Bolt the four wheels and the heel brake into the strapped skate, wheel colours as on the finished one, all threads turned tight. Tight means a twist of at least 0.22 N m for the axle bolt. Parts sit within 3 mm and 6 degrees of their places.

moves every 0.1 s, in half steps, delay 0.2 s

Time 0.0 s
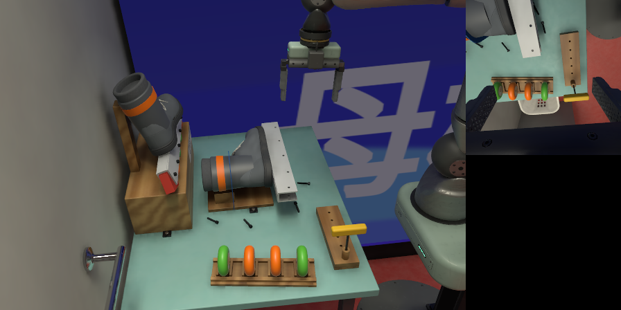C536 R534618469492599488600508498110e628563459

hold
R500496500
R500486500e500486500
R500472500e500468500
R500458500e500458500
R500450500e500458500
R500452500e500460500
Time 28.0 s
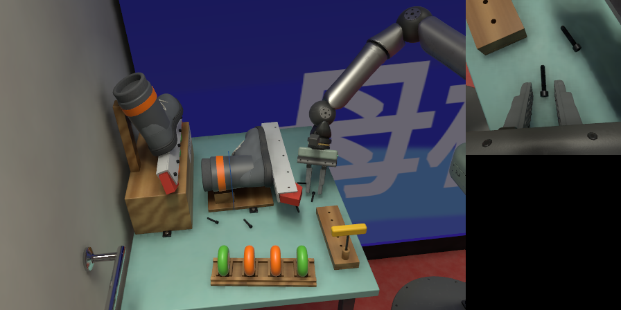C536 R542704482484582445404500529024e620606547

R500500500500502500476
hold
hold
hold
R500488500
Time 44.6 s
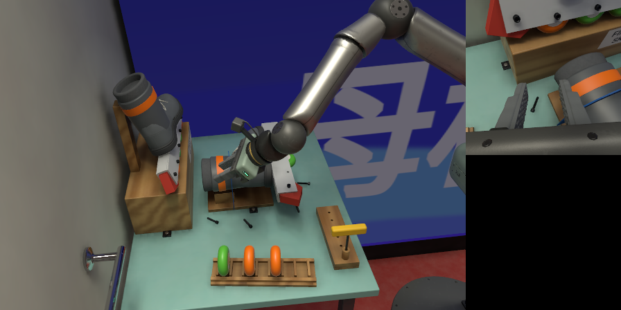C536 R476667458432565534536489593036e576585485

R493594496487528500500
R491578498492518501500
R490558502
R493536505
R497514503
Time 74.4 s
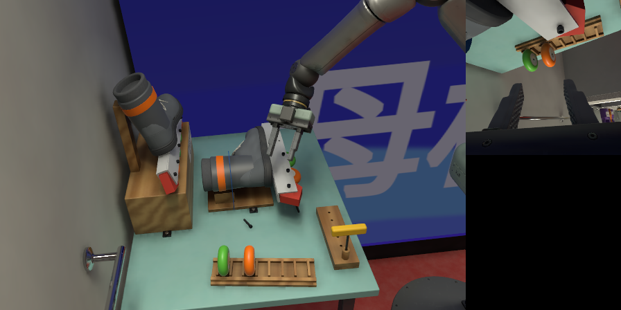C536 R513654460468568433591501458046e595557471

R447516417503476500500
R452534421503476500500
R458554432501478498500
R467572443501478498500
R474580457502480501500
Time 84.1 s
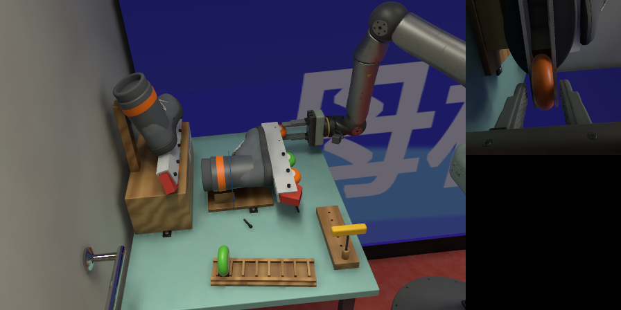C536 R527682535400500494500400500036e595593524

R513436490522502493500
R493420483538502490500e510406437
R488424487549502486500e508406423
R488430487554500483500e514412420
R489436485557500483500
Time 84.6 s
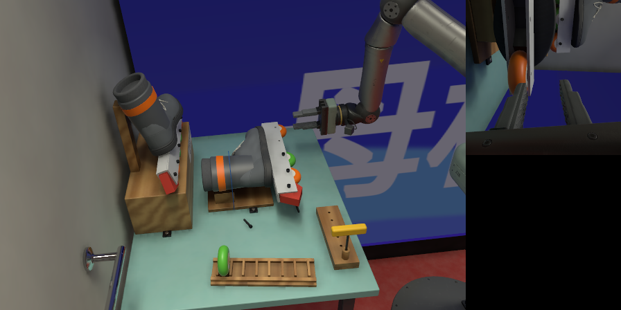C536 R532668534400507496493402479036e599573513

R486442480555498482500
R481448473555496482500
R478454465554494480500
R476460458555492479500
R477470451554490478500
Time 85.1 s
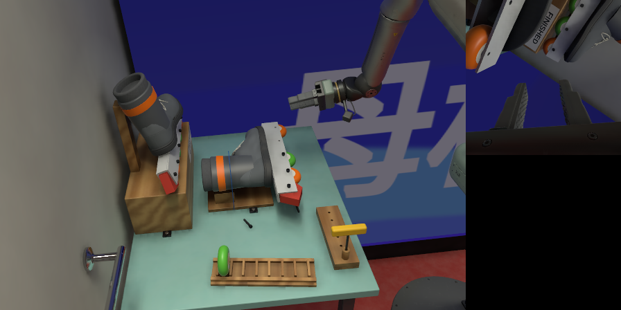C536 R528652528403525503480429432036e605553491

R475478447554488478500
R473488445552486476500
R472496441551484475500
R472500441549482477500
R472502441549480477500
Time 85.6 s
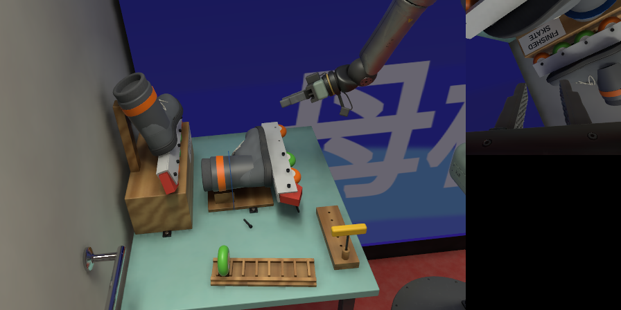C536 R521645514410542509479477405036e612545473

R473504442549480474500
R474504441548478472500
R474504438546476474500e495506427
R473504440545474473500e489514414
R473504440543472471500e492516424
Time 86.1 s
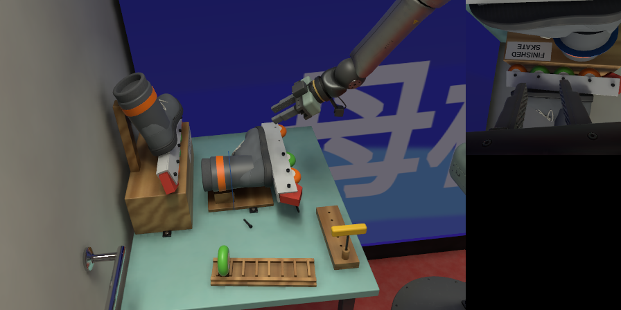C536 R514646497420558516500526404036e612544456

R474502441543470471500
R474504441540470471500
R474506441539468470500
R473508442537468469500
R474508441536466468500
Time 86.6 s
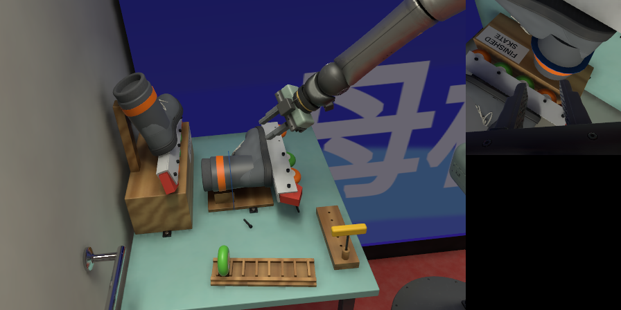C536 R506647480432571521537557427036e611546447

R476514442533464468500
R477522444530462468500e462524517
R480536446530462468500e455532503
R484546452529460467500e449538504
R484552463527460465500
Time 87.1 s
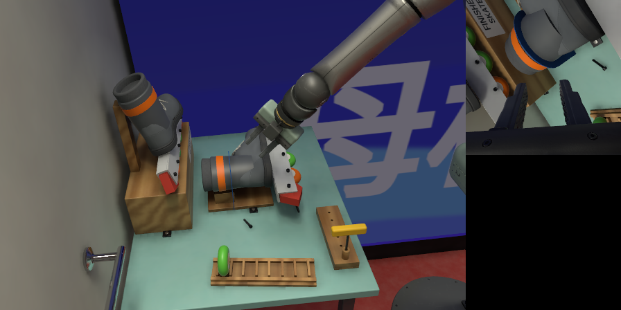C536 R499651464448581526574558466036e602551455

R488558468524460466500
R494564476522458466500
R496566483522456466500
R498570487520456464500
R499574486517456465500
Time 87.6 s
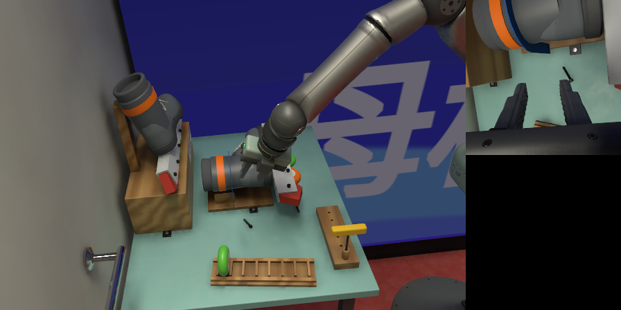C536 R496667455465589530594532512036e587565457

R499578489513460469500
R496584489508470475500
R495576490506480484500e467560490
R497560497504490493500e479542487
R498534499
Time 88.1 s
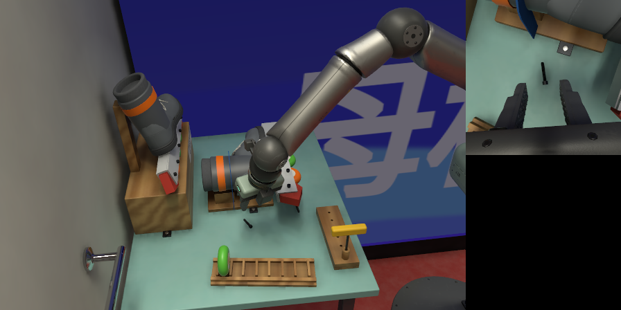C536 R496689452481593532588502547036e575582458

R499514502
hold
R500500500
hold
R499510502500500500488
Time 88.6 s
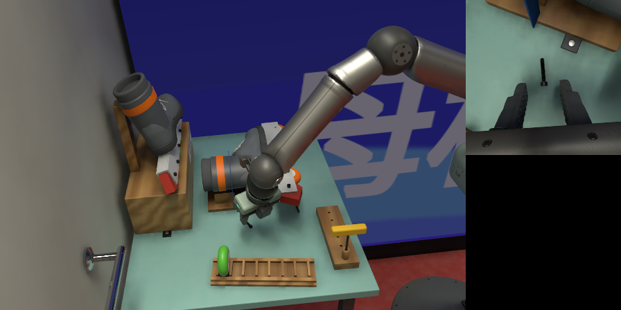C536 R495696452481593533587500550036e573586457

R499528504
R498538506500502500500
R495536506
R496526505
R500512503
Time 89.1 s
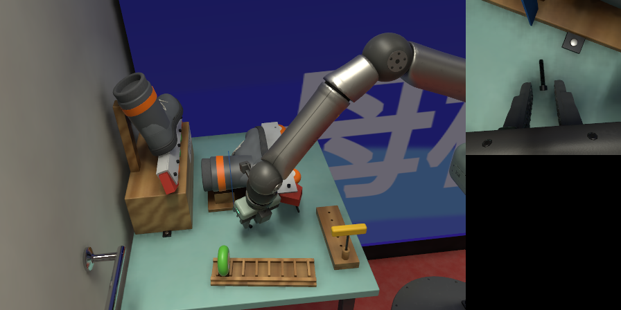C536 R495703453482593533587500549024e571590457

hold
hold
hold
R500500500500500500476
hold
hold
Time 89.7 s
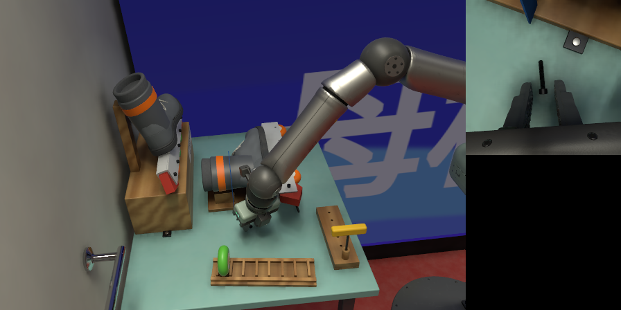C536 R495704453482593533587500549023e571591457

hold
R500488500
R499466502
R500440503497504503500
R502418507495510509500e530436508
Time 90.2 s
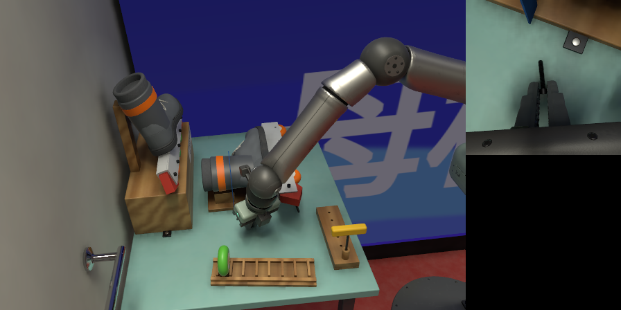C536 R495702453482593533587500549009e572589458

R502402510493518518500
R501398508488528526500
R499396510482534530500
R499394510481536531500
R500396513478536531500
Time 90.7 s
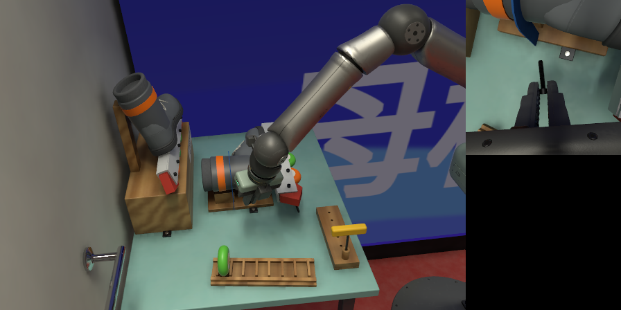C536 R495678455472591529593518533009e583569460

R500396516475536532500e564434502
R505400525475536532500
R510408538474534530500
R516424561472532529500
R523444578470532529500
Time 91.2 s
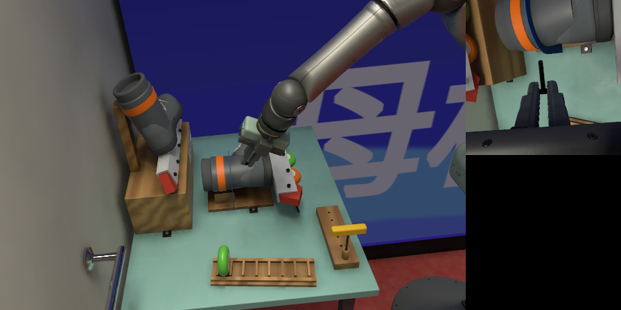C536 R495649460453586522587549493009e601551463

R526464586468532528500
R530480594467532527500
R530492597464530527500e541484559
R530496597462528525500e538492575
R528498593463526524500e537498580
